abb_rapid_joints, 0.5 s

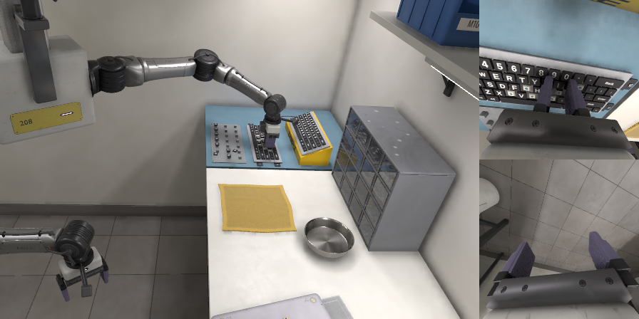R joints 51 17 -59 81 51 -98 51, 561 -84 694, 0 0 -100, 0 -100 0, 94. L joints 77 90 -95 67 98 -73 33, 346 765 778, 0 0 -100, 84 -54 0, 24. Torso joints 196. Camera 1301 -225 1591, -63 55 -55, 61 79 9
T_ROB_R: MoveAbsJ [51.5,17.2,-59.2,81.1,50.8,-98.5,50.7], vmax, fine, tool0;
T_ROB_R: g_MoveTo 94.0;
T_ROB_L: MoveAbsJ [76.7,89.5,-95.4,66.6,97.5,-72.8,33.2], vmax, fine, tool0;
T_ROB_L: g_MoveTo 24.1;
Set_torso [195.9];

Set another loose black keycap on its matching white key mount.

T_ROB_R: MoveAbsJ [51.6,17.2,-59.2,81.2,50.9,-98.6,50.8], vmax, fine, tool0;
T_ROB_L: MoveAbsJ [77.8,98.9,-94.1,92.3,91.2,-73.8,50.4], vmax, fine, tool0;
